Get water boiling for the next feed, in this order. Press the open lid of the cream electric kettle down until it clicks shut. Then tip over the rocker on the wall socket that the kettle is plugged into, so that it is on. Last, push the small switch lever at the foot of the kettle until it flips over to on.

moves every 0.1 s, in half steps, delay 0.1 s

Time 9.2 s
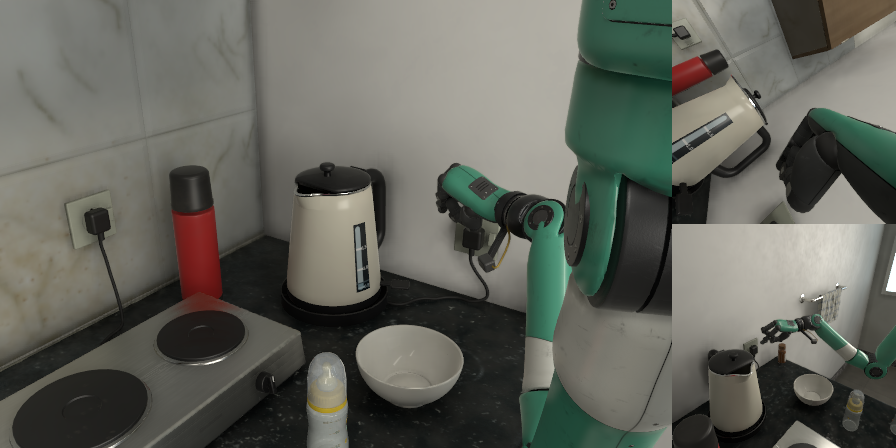C523 R553602505487559580446428544000t529554600i526559654m509554593

R569540503501506497500
R560540509501504497500
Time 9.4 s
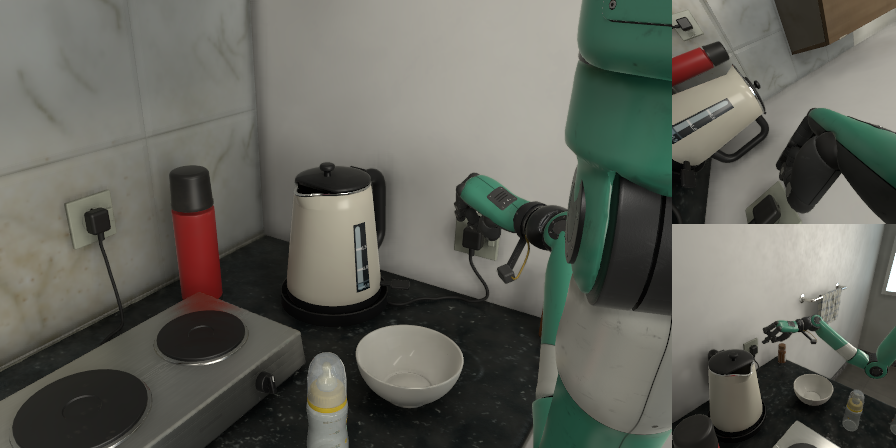C523 R561607505489558581445429544000t529554600i526559653m509554593

R549538516501504497500
R536534519
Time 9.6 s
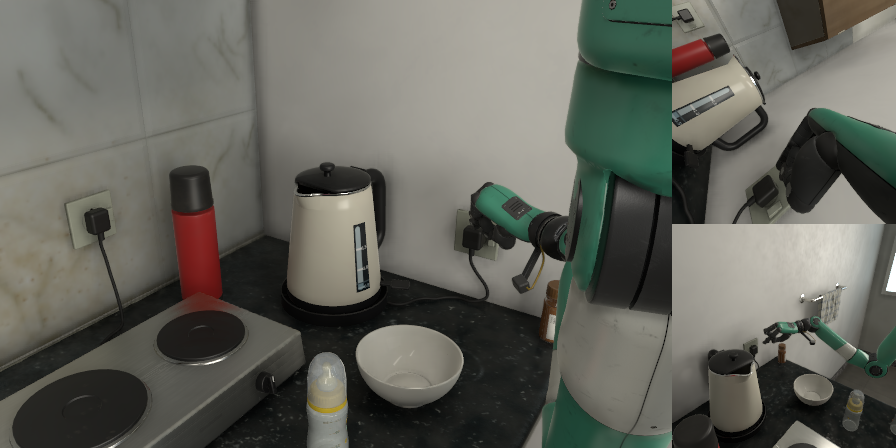C523 R568611506491558581445429544000t529554600i526559653m509554593

R523524516
R512514511
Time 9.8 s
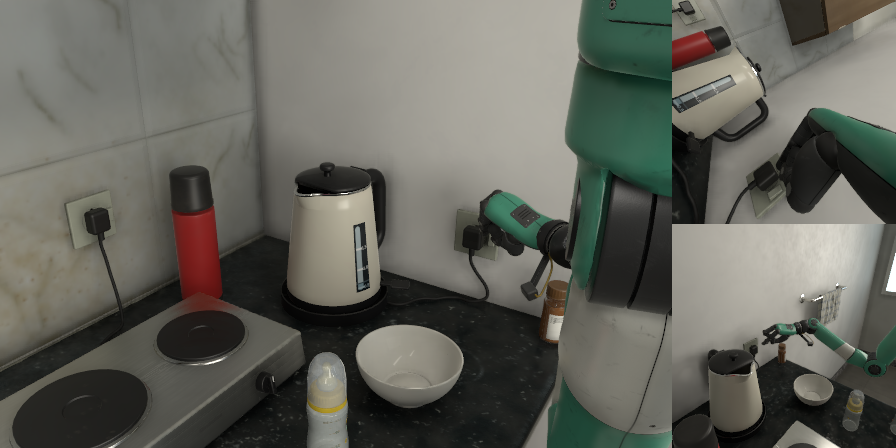C523 R572615508492558581446429545000t529554600i526559653m509554593

R503506505
hold
